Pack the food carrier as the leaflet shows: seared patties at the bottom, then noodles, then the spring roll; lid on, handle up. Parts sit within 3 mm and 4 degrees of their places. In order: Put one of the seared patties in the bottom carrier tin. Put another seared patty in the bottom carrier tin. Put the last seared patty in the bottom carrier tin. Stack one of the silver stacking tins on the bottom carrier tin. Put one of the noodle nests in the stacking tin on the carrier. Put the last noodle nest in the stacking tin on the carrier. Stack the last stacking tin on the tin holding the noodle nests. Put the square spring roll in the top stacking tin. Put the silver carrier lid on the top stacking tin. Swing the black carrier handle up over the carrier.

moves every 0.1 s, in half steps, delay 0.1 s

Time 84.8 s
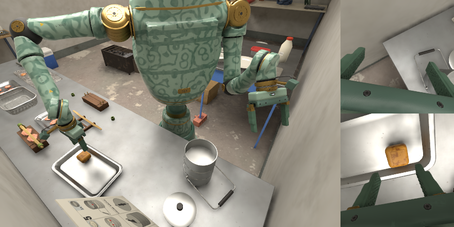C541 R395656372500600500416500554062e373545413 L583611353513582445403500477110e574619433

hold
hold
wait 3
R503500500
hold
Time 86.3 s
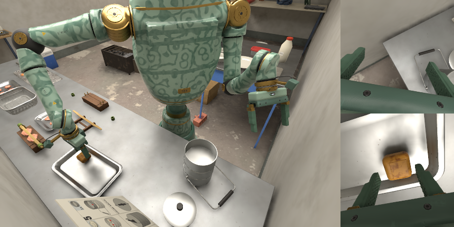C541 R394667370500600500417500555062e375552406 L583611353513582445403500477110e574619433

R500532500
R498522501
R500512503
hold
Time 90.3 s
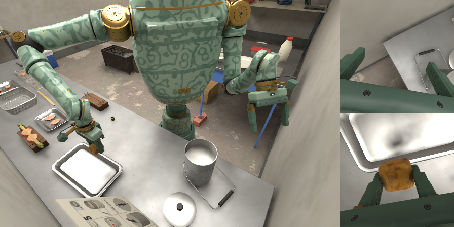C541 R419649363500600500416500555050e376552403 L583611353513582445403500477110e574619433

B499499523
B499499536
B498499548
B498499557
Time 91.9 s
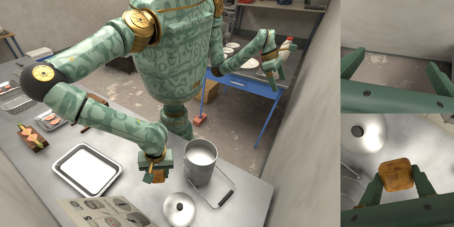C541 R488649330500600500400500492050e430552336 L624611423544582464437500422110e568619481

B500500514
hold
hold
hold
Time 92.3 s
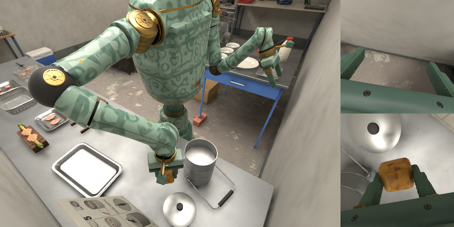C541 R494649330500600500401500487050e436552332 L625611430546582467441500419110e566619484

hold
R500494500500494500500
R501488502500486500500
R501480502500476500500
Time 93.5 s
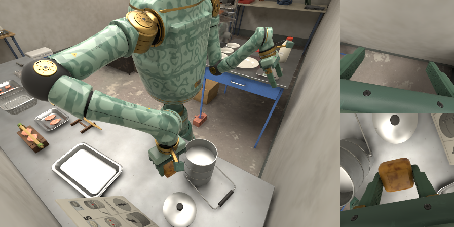C541 R496638331500600500421500439050e433548333 L625611430546582467441500419110e566619484

R522480513500460500500
R523484515500462500500
R523488515500462500500
R524490516500460500500
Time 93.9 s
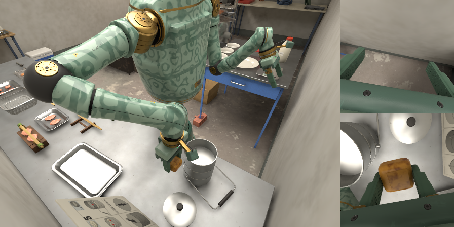C541 R501633334500600500444500417050e435550332 L625611430546582467441500419110e566619484

R525494518500460500500
R525498518500462500500
R527498516500462500500
R527498516502460499500
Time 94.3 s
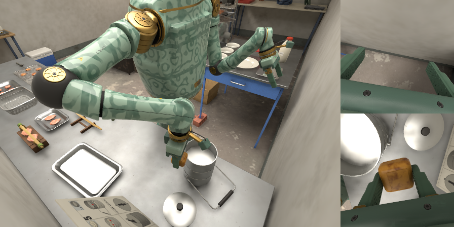C541 R506632337500600500467500406050e439552330 L625611430546582467441500419110e566619484

R525498518502460499500
R525498518500460500500
R527500516500460500500
R527500516500462500500
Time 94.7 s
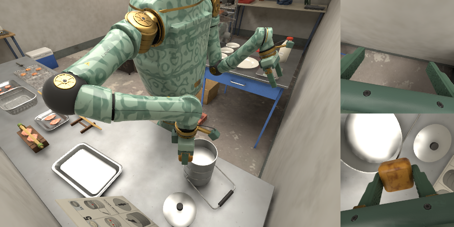C541 R511632341500600500496500400050e444555328 L625611430546582467441500419110e566619484

R525500518500462500500
R525498518500460500500e531504490
R525498518502460499500
R526498515502462499500
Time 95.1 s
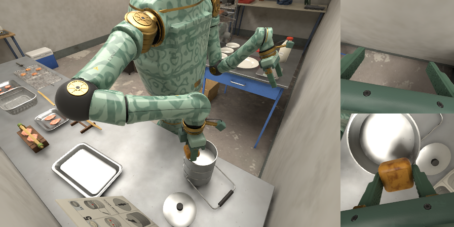C541 R517632344500600500524500403050e451557326 L625611429546582467441500419110e566618484

R525500518500462500500
R524498516499462498500
R524498516499462498500
R519498513500472500500
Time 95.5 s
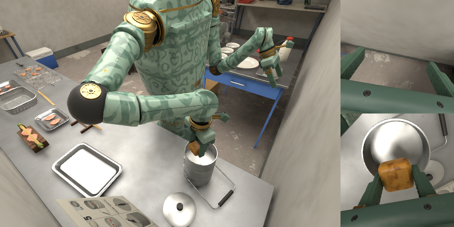C541 R523632348500600500551500414050e457559325 L625611430546582467441500419110e566618484

R512500508500482500500
R505500503
R501498502500496500500
hold
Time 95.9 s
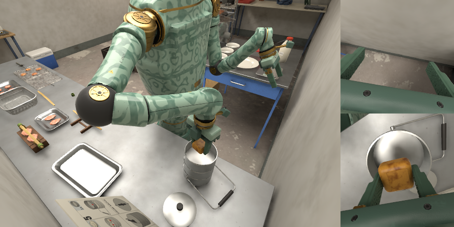C541 R526632350500600500563500422050e460559324 L625611430546582467441500419110e566618484

hold
R503512500
R504528499
R504546499
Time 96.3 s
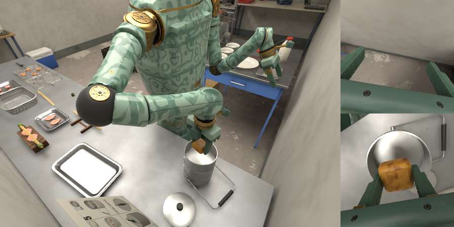C541 R526633350500600500564500423050e461560324 L625611430546582467441500419110e566618484

R502556499
R500550500
R500536500
R498526501
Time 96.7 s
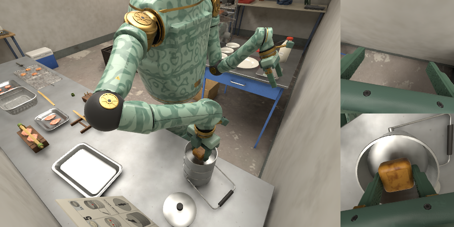C541 R526644349499600500564500423050e463564325 L625611430546582467441500419110e566618484

R498520501
R501510502
R501504502
hold
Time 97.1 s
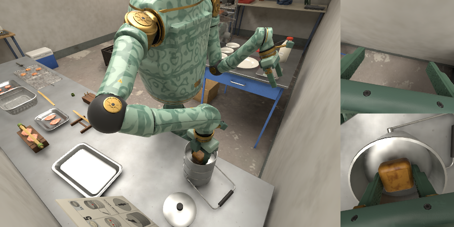C541 R526648349500600500564500423050e464567326 L625611429546582467441500419110e566618484

hold
R498498501502500499515
R500498500502500499509
R500498500
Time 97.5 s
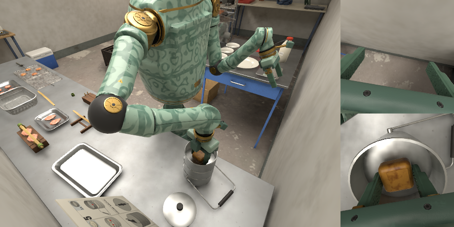C541 R526648349500600500564500423064e464567326 L625611430546582467441500419110e566618484

hold
hold
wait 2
R500484500
R500468500
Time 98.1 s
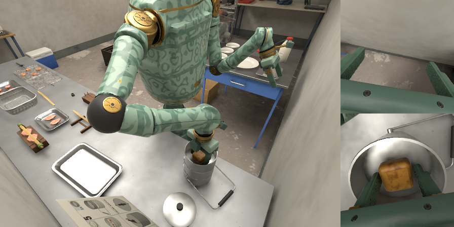C541 R526648349500600500564500423059e464566326 L625611430546582467441500419110e566618484

R500452500
R497442500
R495436497501502502500
R493440488500504503481
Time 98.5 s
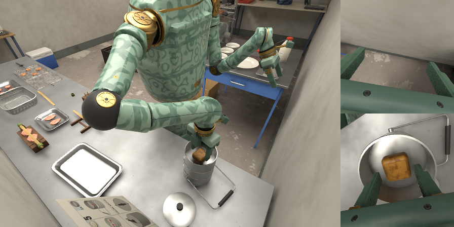C541 R526639349501600500563500423059e462562325 L625611430546582467441500419110e566618484

R481454469498506501500
R467472449500508500500
R455486431500510500500
R449496418500512500500
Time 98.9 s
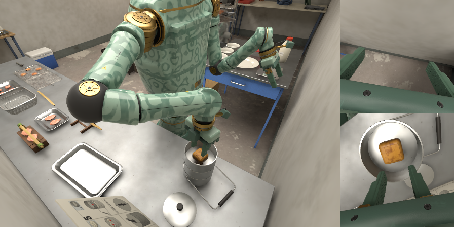C541 R522629343500600500560500420040e455556325 L625611430546582467441500419110e566618484

R447502412500512500500
R444506411500512500500
R447522419500512500500
R455542428500512500500
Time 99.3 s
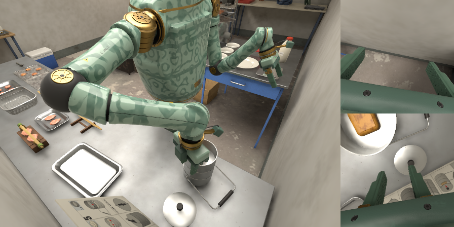C541 R511629325500600500553500415040e443552328 L625611430546582467441500419110e566618484

R465566443500512500500
R474582459498512501500
R484594474498512501500
R491592486499510498500
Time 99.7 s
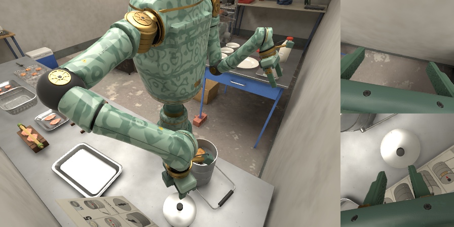C541 R503642312500600501546501411040e442553329 L625611430546582467441500419110e566618484

R497572497499508498500e526524494
R498546501
R501520502
R500506503500502500500
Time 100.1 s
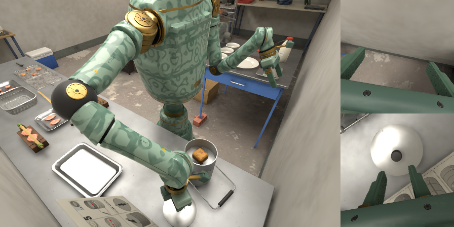C541 R502657310500600500540500409040e447559328 L625611429546582467441500419110e566618484

hold
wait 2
R500500500
R503504500
R507514502
